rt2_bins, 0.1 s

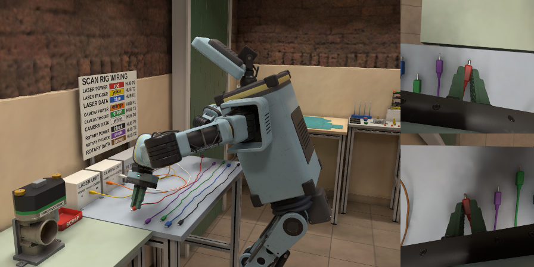R 409 -317 875, 11 -40 -91, -96 -27 0, 12. L 400 393 875, 6 42 -91, 99 -15 0, 12. Base. Camera -290 1531 1454, 35 -91 -23, -93 -36 1

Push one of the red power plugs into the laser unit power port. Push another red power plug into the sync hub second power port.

0 136 142 136 128 128 143 255 136 128 137 128 128 112 255 128 128 128
